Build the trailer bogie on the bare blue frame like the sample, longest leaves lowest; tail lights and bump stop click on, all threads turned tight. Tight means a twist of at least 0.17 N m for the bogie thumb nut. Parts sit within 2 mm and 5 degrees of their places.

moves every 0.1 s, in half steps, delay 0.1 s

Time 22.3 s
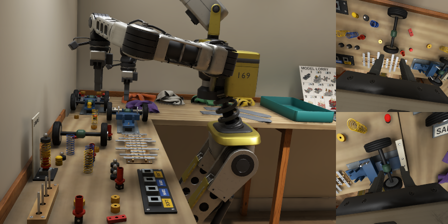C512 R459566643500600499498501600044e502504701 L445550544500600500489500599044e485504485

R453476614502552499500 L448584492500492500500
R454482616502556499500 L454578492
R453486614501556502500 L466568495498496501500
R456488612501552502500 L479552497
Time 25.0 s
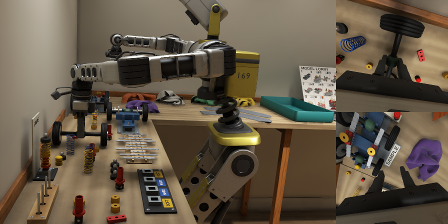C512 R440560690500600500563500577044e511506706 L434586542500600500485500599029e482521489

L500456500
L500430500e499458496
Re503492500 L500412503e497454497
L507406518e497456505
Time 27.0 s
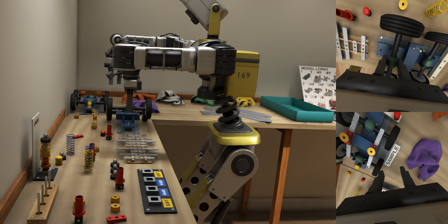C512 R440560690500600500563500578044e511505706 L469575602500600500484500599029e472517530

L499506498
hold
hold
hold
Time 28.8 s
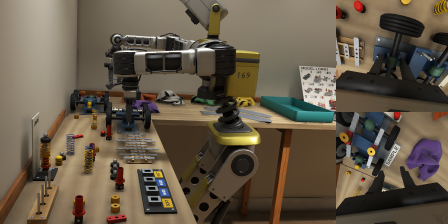C512 R440560690500600500563500577044e511505706 L468584602500600500484500599044e472520531

L500468500
L502446490
L506434476
L511446448
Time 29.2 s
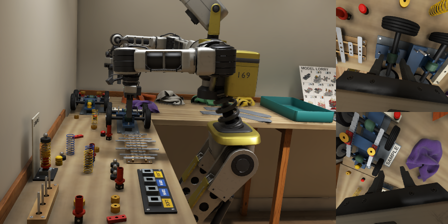C512 R440560690500600500563500577044e511505706 L468577602500600500485500599044e472517530

L519480415
L524506390500500500477
L526514383
L527514384
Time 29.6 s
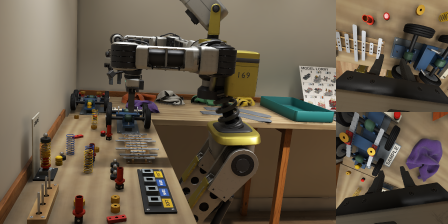C512 R440560690500600500563500578044e511505706 L472571585500600501485499599033e473514513

L529514386
L527516384e555496392
L527516384
L526514386
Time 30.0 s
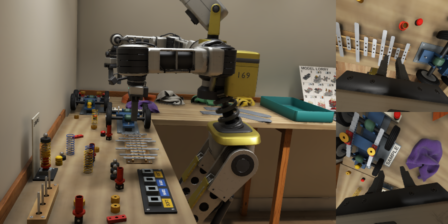C512 R440560690500600500563500578044e511506706 L479575557499600501485499599021e487514482

L527514387
L523524404
L515540434
L508548464
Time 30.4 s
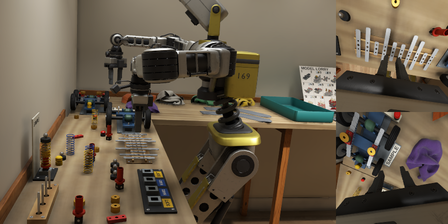C512 R440559690500600500563500578044e511506706 L483578536500600501484499599021e502515466

L504542486
L500526497
L498512501
hold
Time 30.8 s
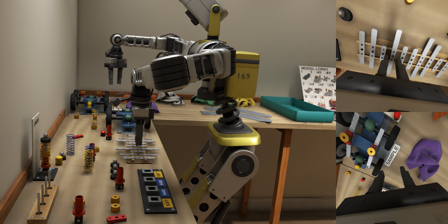C512 R440560690500600500563500577044e511506706 L484587532500600500485500599021e506519464

hold
L500500500
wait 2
L500510500
L498518501
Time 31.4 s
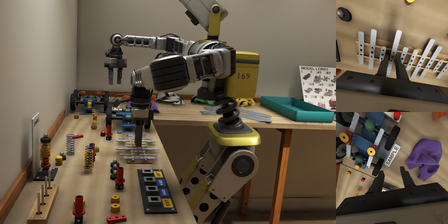C512 R440560690500600500563500577044e511506706 L484587532500600500484500599021e506519464

L498520501
L498518501
L500512500
hold
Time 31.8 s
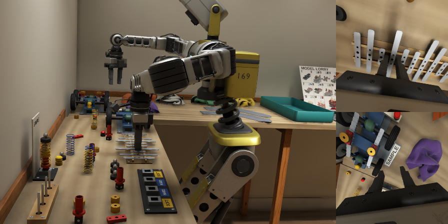C512 R440560690500600500563500577044e511506706 L484591532500600500484500599021e505521464

hold
hold
L500500500499502498479
hold
L500500500500500500500
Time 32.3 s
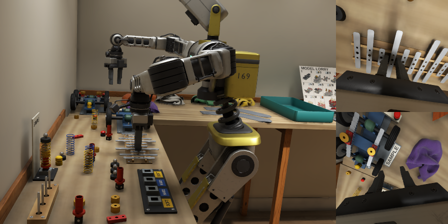C512 R440560690500600500563500577044e511506706 L484591532501600500485500599021e505521465

hold
hold
hold
L498490504
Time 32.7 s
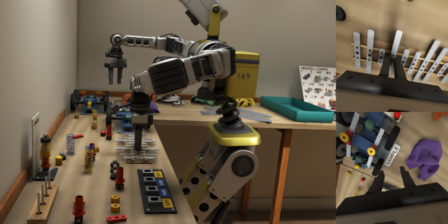C512 R440560690500600500563500578044e511506706 L484591532500600500485500599013e505521465

L497472508500498500500
L489460528500490500500e472482519
L482462555500478500500e444486543
L473466579500466500500e426492564
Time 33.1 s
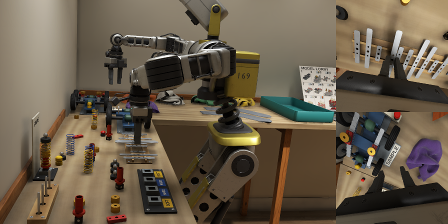C512 R440559690500600500563500578044e511506706 L483585536500600500480500598013e503519466

L467466594500454500500e419494583
L468466601500446500500e422490591
L467466602501442502500e433492594
L465468601501440502500
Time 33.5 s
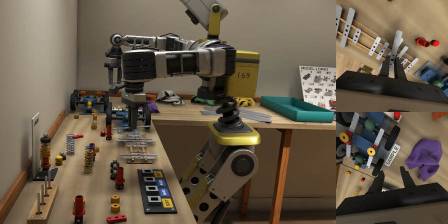C512 R440560690500600500563500577044e511505706 L475577560500600500442501581013e482517488

L467472600500436500500
L467478600500436500500
L465482601501436502500
L465482604500436503500
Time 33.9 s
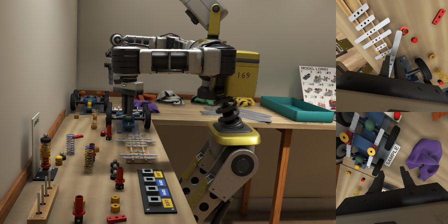C512 R440560690500600500563500577044e511505706 L468572582501600499411501545013e474516510

L465482604500438503500
L465482604501442502500
L465484601501446502500
L468488591501454502500
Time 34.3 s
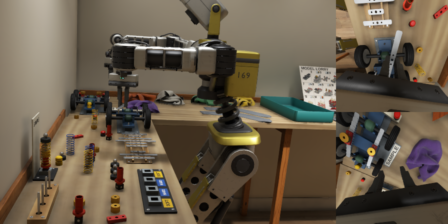C512 R440560690500600500563500577044e511505706 L460568604501600499400501503013e472514534

L471496577501466502500
L481508551501480502500
L490520522500492503500
L494520505
